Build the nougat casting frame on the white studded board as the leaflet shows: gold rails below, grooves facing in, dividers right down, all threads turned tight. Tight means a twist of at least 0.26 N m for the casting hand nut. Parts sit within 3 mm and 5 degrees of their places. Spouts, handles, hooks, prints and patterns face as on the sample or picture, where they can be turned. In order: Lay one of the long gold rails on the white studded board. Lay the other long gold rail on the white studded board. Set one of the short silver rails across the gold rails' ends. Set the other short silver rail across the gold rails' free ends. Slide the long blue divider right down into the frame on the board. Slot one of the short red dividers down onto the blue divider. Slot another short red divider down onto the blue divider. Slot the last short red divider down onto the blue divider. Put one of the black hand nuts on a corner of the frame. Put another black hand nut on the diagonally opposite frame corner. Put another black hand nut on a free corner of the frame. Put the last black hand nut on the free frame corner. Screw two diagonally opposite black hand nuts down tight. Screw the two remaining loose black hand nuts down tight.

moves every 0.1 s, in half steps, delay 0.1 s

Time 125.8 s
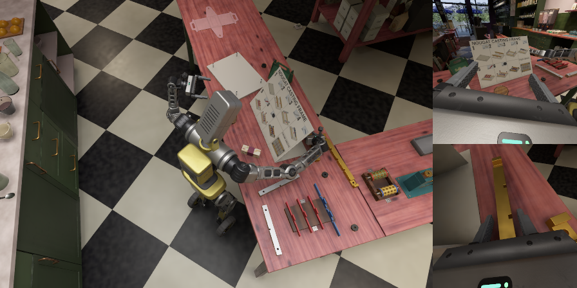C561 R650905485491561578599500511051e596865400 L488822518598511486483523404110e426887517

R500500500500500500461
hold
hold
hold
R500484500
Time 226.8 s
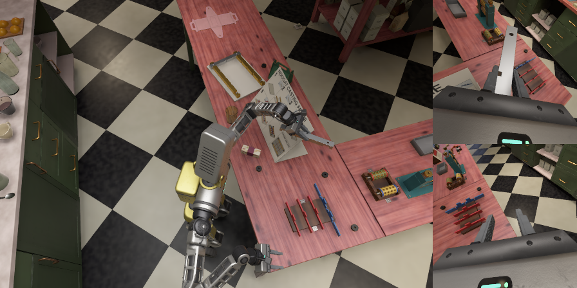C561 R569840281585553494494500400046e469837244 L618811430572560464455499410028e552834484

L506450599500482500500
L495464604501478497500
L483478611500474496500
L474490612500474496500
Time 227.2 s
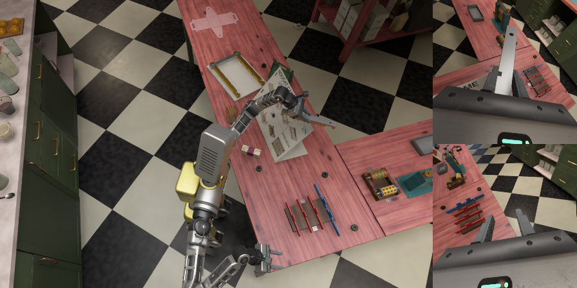C561 R569840281585553495494500400046e468837244 L619802451576560475469500405028e547832487

L467502608500472496500
L464510606500472496500
L461514605500472496500
L459514606500472496500
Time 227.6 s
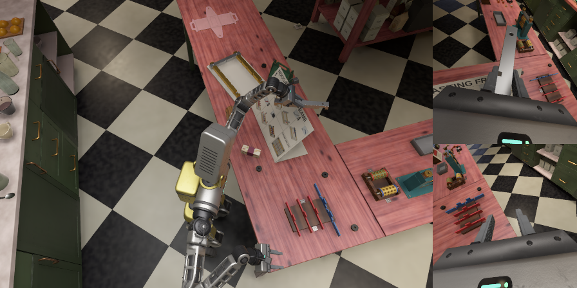C561 R569840281585553495494500400046e468837244 L612803475582557491489500401028e528832496

L458514605500470496500e396490521
L458512605500470493500e411498512
L458514605501472495500
L456514606500472496500
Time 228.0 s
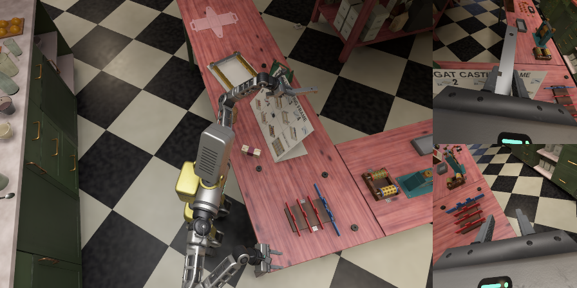C561 R569840281585553495494500400046e469837244 L603806498584554509510500401028e508830499

L456514606500470496500
L456514606501470495500
L456514606504472495500
L456514606502472496500e467510496
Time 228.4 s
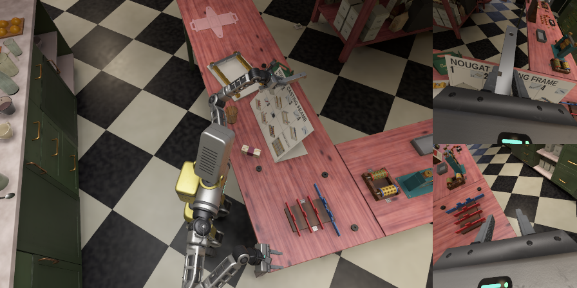C561 R569840281585553495494500400046e469837244 L594810521582551527531500405028e495831499

L456514606501472495500
L457516603501472495500
L456522601502474496500
L456528597503476498500
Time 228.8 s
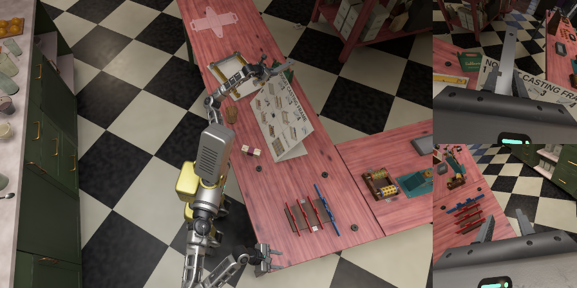C561 R569840281585553495494500400046e468836244 L585814544576548544550499413028e490832498

L455540592502480499500
L457550587500484500500e493516500
L459560579499488503500e493520500
L461570570498492504500e493524497
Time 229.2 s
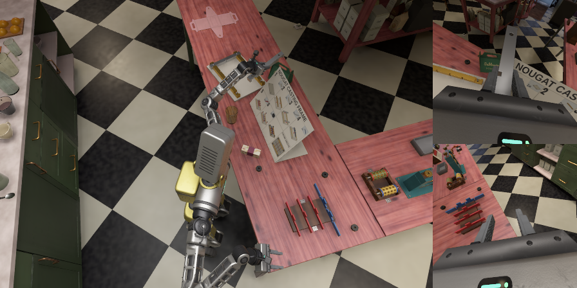C561 R569840281585553495494500400046e468837244 L576824564570547554561500421028e488836497

L462578560496496505500
L465586551496502505500
L469592542494506506500
L471596534495510508500
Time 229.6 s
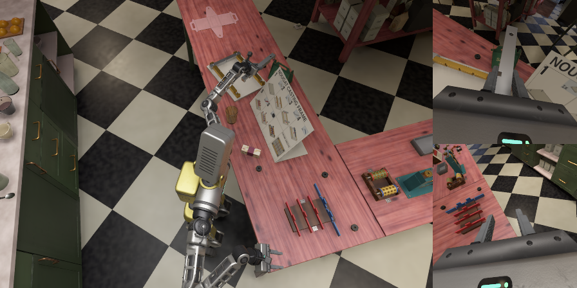C561 R569840281585553495494500400046e469837244 L568842577568551553562500422028e487841497

L474600527495512510500e514532501
L475602524494512509500e520532502
L477602523494512509500e526530501
L477600521496512509500e533528504
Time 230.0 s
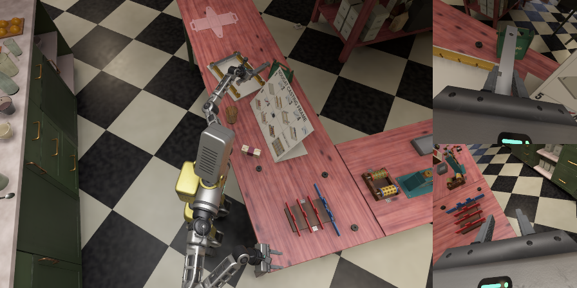C561 R569840281585553495494500400046e469837244 L563865583568558545555499417028e491848497

L485592514497508507500
L491580508498504504500
L495556503
L497532499
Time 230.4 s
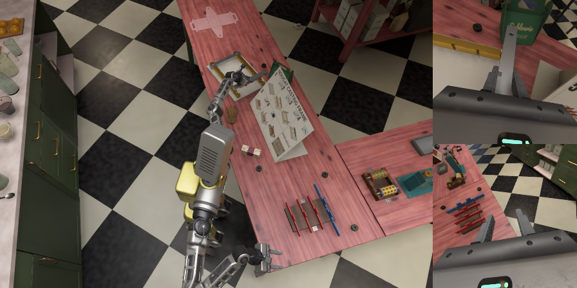C561 R569840281585553495494500400046e469837244 L560884586568561540551499414028e496853497

L499514498
L499504498
L499500498
hold
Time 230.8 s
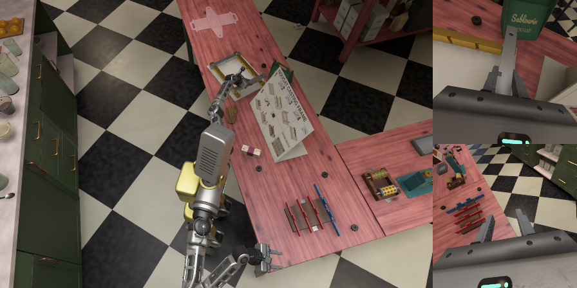C561 R569840281585553494494500400046e469837244 L560888586568562540551499414028e497854497

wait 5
L499496498
hold
L500496500
L500496500
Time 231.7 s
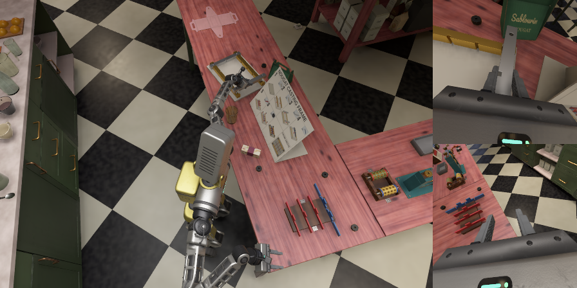C561 R569840281585553495494500400046e469837244 L559887586568562540551499414028e496854497

hold
L499504498
L497510499
L498512501
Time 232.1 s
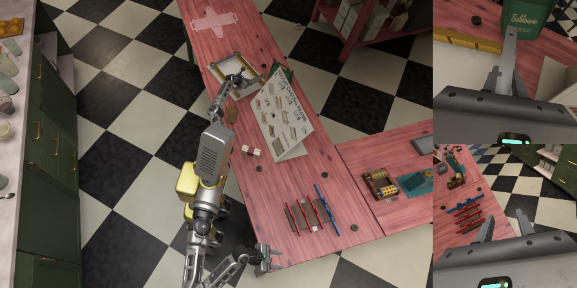C561 R569840281585553495494500400046e469837244 L560888586568562540551499414028e497855497

L500510500502502499500
L500508500
L499506498
L499506498
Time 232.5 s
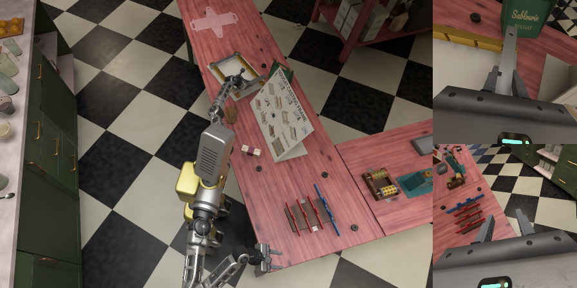C561 R569840281585553495494500400046e469837244 L559891586569561539550500413028e498856496

L497508499
L498508501
L500506500
L502506499
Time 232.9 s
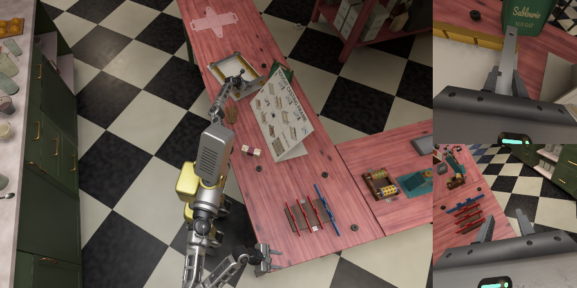C561 R569840281585553494494500400046e469837244 L559893586569561539550500413028e498857496

L499506498
L500506500498500501500
L500504500496500500500
L500504500495500499500
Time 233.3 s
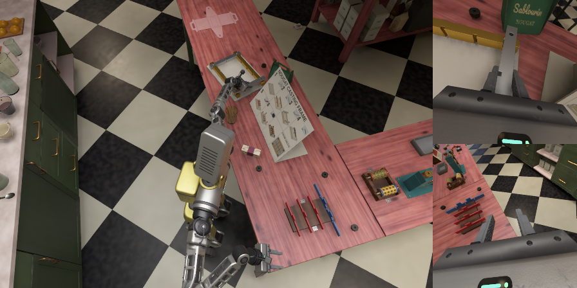C561 R569840281585553494494500400046e469837244 L559895586568562539550499413028e500856496

L498504501495500499500
L497506499496500500500
L498506501
L498508501
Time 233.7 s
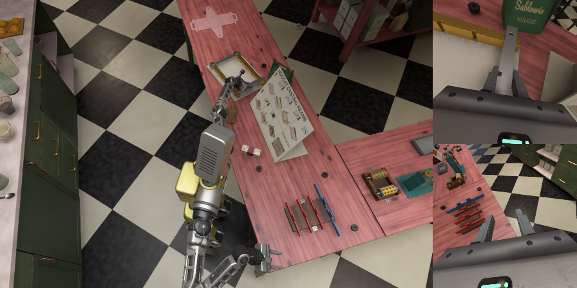C561 R569840281585553495494500400046e469837244 L559897586568563537550496414028e503856497

L498508501
L497510499502500499500
L497508499503500498500
hold
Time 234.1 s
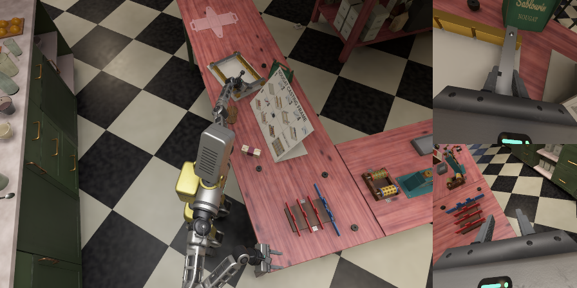C561 R569840281585553495494500400046e469837244 L560899586568563537551496414028e503857497

hold
hold
L500500500503502501500
L500500500505502501500
L500502500507502500500
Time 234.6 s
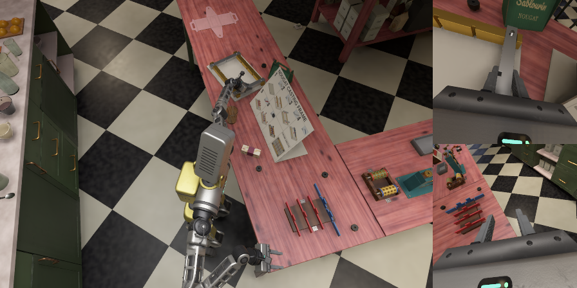C561 R569840281585553495494500400046e469837244 L560899586568562538550497414028e502858496

L499506498506500499518
L499506498
hold
hold
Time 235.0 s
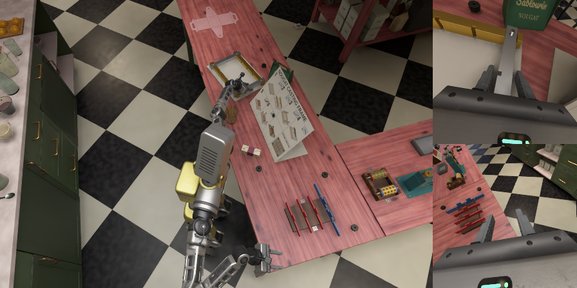C561 R569840281585553495494500400046e469837244 L559900586568561540551500414046e501859496

hold
hold
L500482500
L500462500
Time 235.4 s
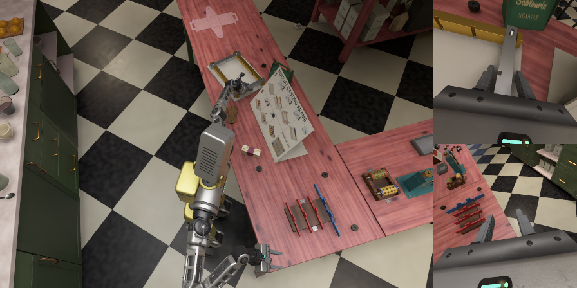C561 R569840281585553495494500400046e469837244 L560899586569561540550500414046e500859496

L498438492499502503500
L493424481499506503500e462478502
L484426454498514504500
L473438425497522507500
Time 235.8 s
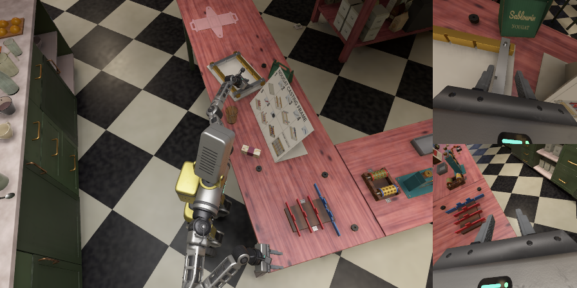C561 R569840281585553494494500400046e469837244 L558885581569562536546500411046e491855496

L467452406496526509500
L466460397496530509500
L471466394495532508500e433498470
L474470392495532508497e443500471
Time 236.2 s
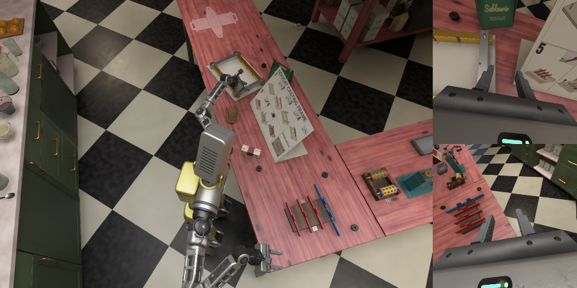C561 R569840281585553494494500400046e469837244 L551875560571568520527501404046e474853490

L482470389498530508500e450500472
L491470389498530508500e455498471
L500474388497530507500e470508478
L509476387496530505500e498544485
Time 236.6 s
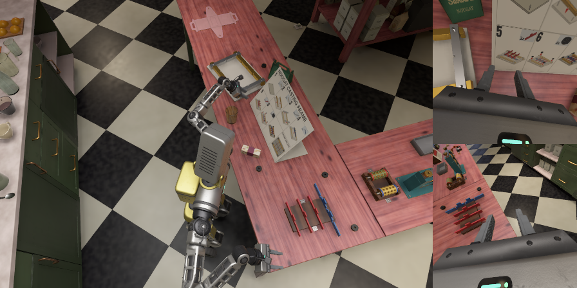C561 R569840281585553494494500400046e469837244 L548869537569572505506501400043e464853484

L516476387498528504500e517562490
L523478391499526503497e520546495
L531480393499524503500e513522499
L538482393499524503500e513506506
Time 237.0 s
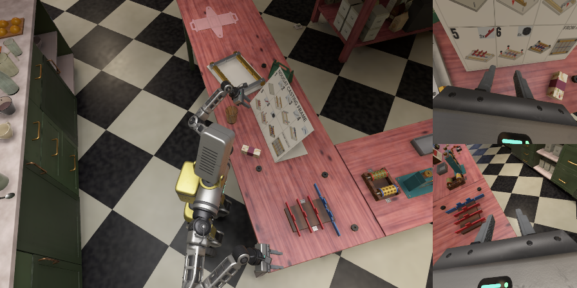C561 R569840281585553494494500400046e469837244 L553864513567574492488501401040e467862483

L546484395499524503500e517498513
L548486398498522501500e522494517
L548484398498522501500e529492520
L548484398498522501497e533488524
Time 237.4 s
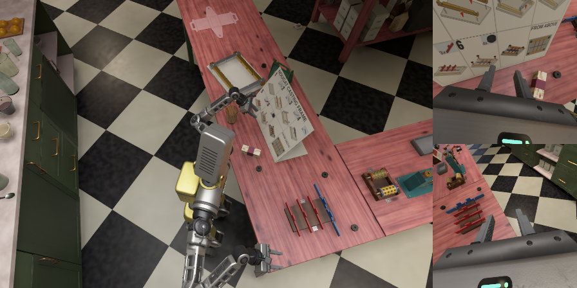C561 R569840281585553495494500400046e469837244 L563860491563575482471501404040e472861486

L548484398500520500500e540484527
L547484399500520500500e544480530
L547484399500520500500e556476531
L548484401498520501500e566472532
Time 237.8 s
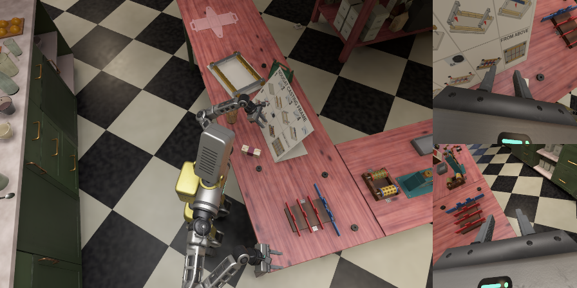C561 R569840281585553494494500400046e469837244 L573857469559576473457501410037e482856492

L548484401498520501500e572466531
L547484399500522500497e584462527
L547484399500522500500
L546484402500520500500
